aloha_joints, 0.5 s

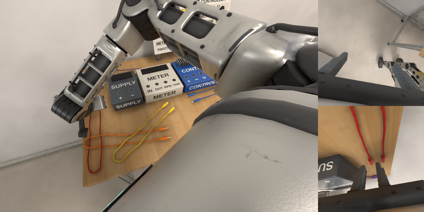R joints 92 9 -124 95 52 -77 -52, 502 -72 48, 57 -29 -77, 45 90 0, 24. L joints -25 66 52 127 84 -111 11, 294 428 216, 20 -3 -98, -15 -99 0, 110. Torso joints 476. Base. Head -43 54. Camera 93 -49 479, 43 -39 -81, -68 -73 0
[-0.435, 1.159, 0.904, 2.210, 1.463, -1.936, 0.189, 1.00, 1.607, 0.149, -2.166, 1.659, 0.903, -1.346, -0.904, 0.21, 0.476, 0.000, 0.000, 0.000, -0.745, 0.949]

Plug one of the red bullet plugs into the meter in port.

[-0.435, 1.158, 0.905, 2.210, 1.462, -1.936, 0.189, 1.00, 1.582, 0.159, -2.176, 1.577, 0.894, -1.293, -0.952, 0.21, 0.476, 0.000, 0.000, 0.000, -0.745, 0.949]
